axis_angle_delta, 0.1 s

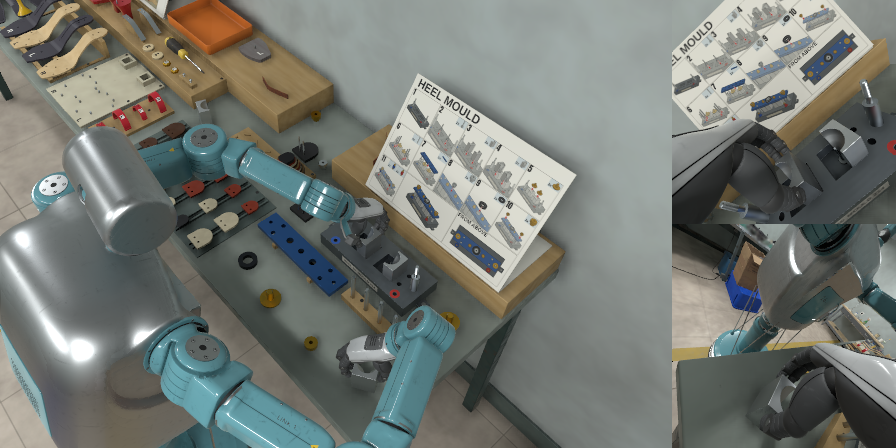R 388 -356 53, -1 0 -100, -54 84 0, 50, tips 15 13 125, 24 78 126, 6 78 125. L 613 -128 87, 5 -4 -100, -100 0 -5, 44, tips 15 -18 124, 24 -77 125, 6 -77 126. Base. Camera 2 -719 1176, 41 48 -78, 75 -66 -1

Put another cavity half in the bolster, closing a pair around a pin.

right position: 0.0 0.0 0.0; rotation: 0.27 -0.96 -0.11 0.1; gripper: 3.2; thumb: 0.0 0.4 0.0; index: 0.0 -0.4 0.0; middle: 0.0 -0.2 0.0
left position: 0.2 -0.1 -0.7; rotation: 0.03 1.00 0.00 1.9; gripper: 2.9; thumb: 0.2 -2.7 -0.7; index: -0.1 1.3 -0.2; middle: 0.0 1.3 -0.4
base: 0.0 0.0 0.0
